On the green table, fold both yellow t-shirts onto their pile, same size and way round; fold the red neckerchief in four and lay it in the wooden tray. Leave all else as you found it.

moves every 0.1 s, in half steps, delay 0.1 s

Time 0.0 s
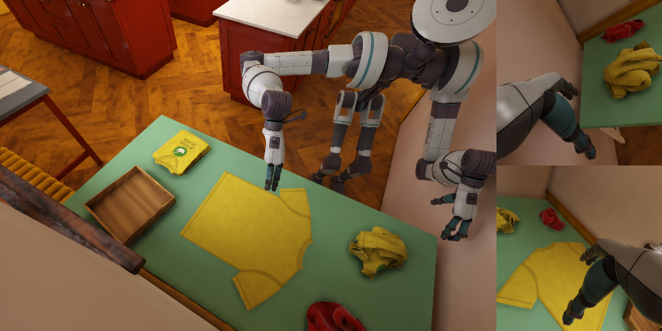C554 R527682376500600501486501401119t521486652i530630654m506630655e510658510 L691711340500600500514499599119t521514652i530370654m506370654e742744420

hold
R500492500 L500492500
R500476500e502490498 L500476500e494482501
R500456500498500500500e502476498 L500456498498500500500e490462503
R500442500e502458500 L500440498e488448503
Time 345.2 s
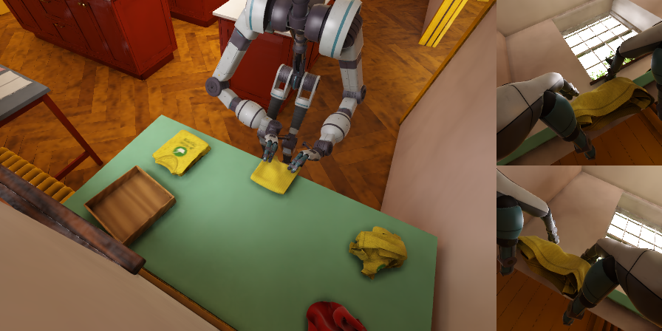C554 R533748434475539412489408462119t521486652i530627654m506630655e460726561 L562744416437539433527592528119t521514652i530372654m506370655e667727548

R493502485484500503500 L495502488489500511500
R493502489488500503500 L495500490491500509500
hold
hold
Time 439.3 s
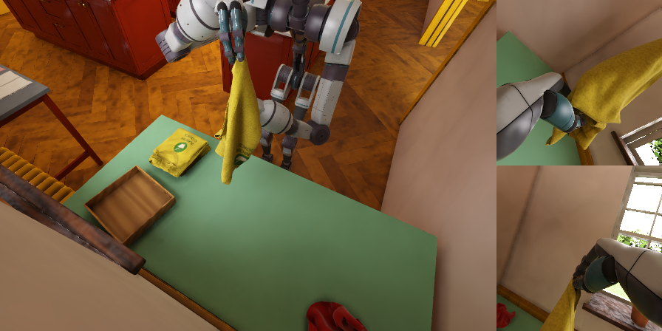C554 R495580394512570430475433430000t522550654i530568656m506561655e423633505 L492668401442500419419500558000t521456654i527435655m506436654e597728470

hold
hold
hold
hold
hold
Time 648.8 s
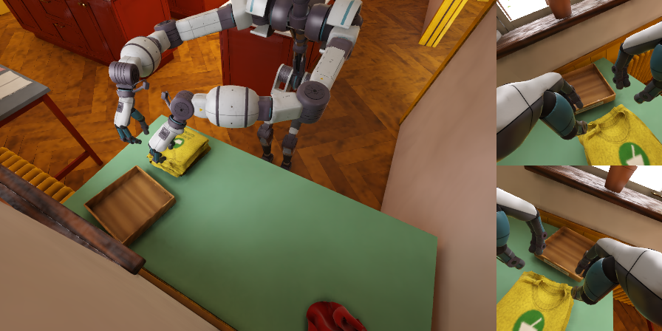C554 R389690427526597496449510415032t521532653i530584654m506584654e404650565 L419690406487596523561490579032t522469653i530416654m506416654e560636418

L500498502500500500500
hold
hold
hold
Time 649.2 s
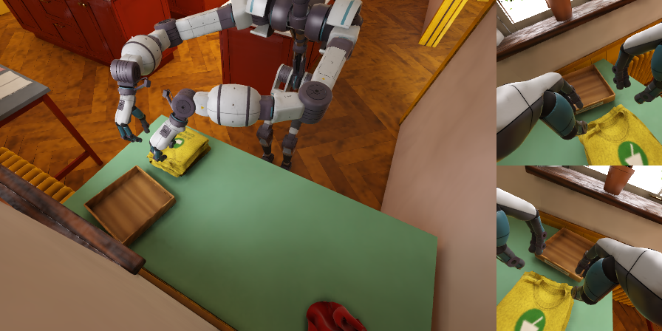C554 R390690427526597496449510415032t521532653i530584654m506584654e403650565 L420690407486597522561490579032t522469653i530416654m506416654e560636418

B501501501
B504505502
L500500500 B508512505
B512519508
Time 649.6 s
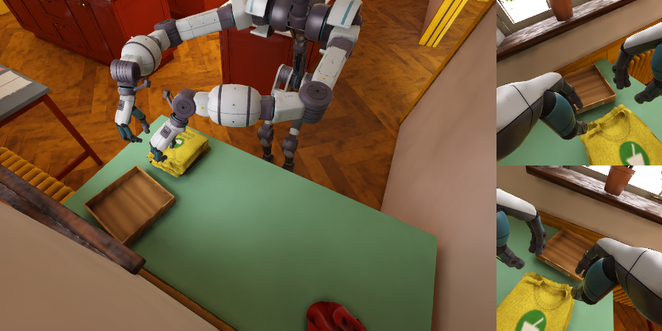C554 R391689425526596495449510415032t521532653i530584654m506584654e404650562 L421689405487597522560490579032t522469653i530416654m506416654e562636416

B516525511
B520530513
B522534515
B524536516
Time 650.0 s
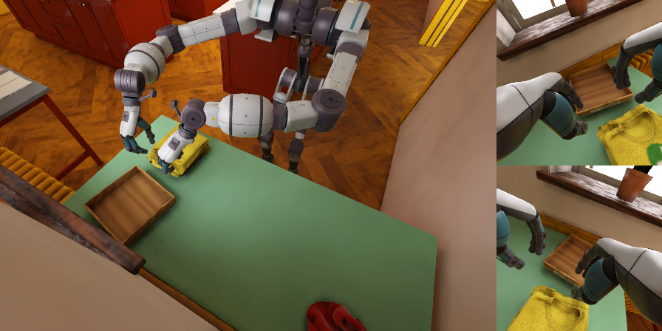C554 R403689406526597497452510413032t521532653i530584654m506584654e411650544 L433689387486597522558490581032t522469653i530416654m506416654e573636403

B525538517
B526539517
B525539517
B524537516
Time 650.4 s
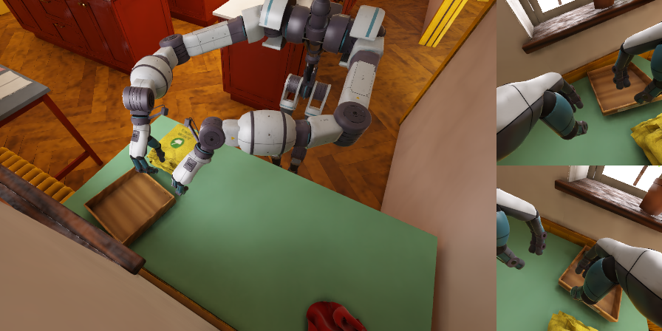C554 R419689382526597498456510411032t521532653i530584654m506584654e421650520 L451689364485596521554490584032t522469653i530416654m506416654e589636387

B522534515
B519529513
B516524511
R496500504498500500500 B512519508
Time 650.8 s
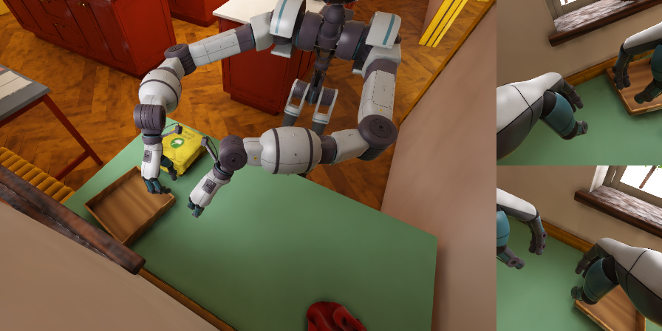C554 R433689363526597499460510409032t521532653i530584654m506584654e429650502 L465690346484596521551490586032t522469653i530416654m506416654e603636375

B509513506
B504506503
hold
hold
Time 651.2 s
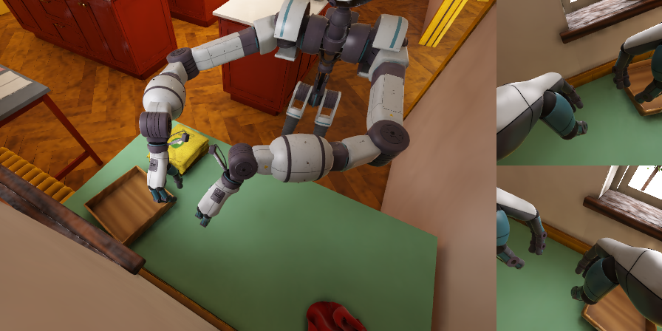C554 R437690358526597499461509409032t521532653i530584654m506584654e432650497 L470690341483596521550490586032t522469653i530416654m506416654e607636372

hold
hold
hold
hold
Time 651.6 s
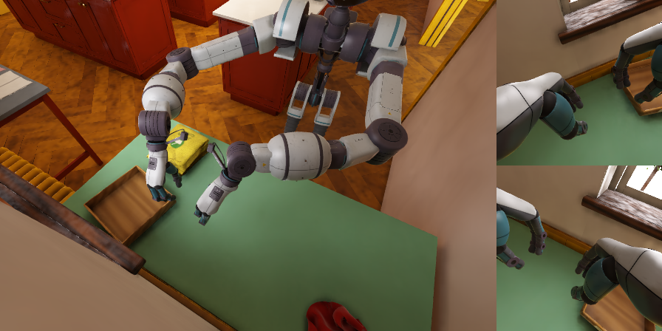C554 R436689358526597499461509409032t521532653i530584654m506584654e431650497 L469689342484597520550490586032t522469653i530416654m506416654e607636372

hold
hold
R518494502498498502500t500499500i500501500m500501500 L520494498498500500500t500501500i500498500m500498500
R540490500498498504500t500495500i500505500m500505500 L544488494496500498500t500505500i500495500m500495500
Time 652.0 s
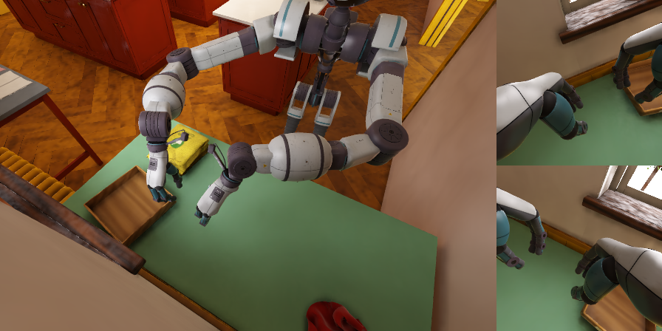C554 R437689358525597498461509408032t521532653i530584654m506584654e431650497 L470689342484597520550490586033t522469653i530416654m506415654e608636372

R570482500497496506500t500494500i500507500m500507500 L575480487492500499500t500506500i500494500m500494500
R588476498497494508500t500495500i500505500 L593476486492500499500e590482478
R596476498495492508500 L603476483490500499500e601480479
R596476496495492508500 L603476481490500497500e599480483
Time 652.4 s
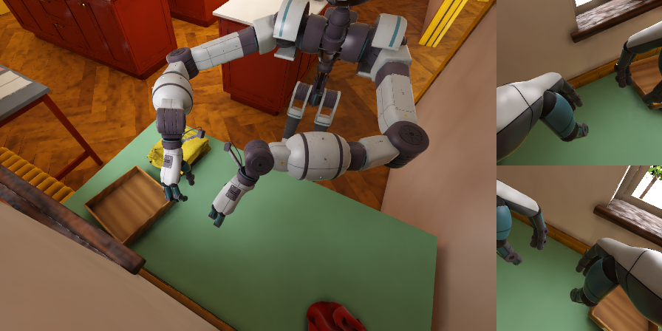C554 R453685358520598496464504407044t521526653i530590654m505591654e432650497 L487685339484598514549496587044t521474653i530410654m506410654e625633368

R594482494495494508500 L599482479490500497500e595488488
R593484490495494508500 L596484476492500497500e594488492
R591486484497492508500 L596484474492500497500e590486496
R589488482497492508500 L598486469492500497500e588488500
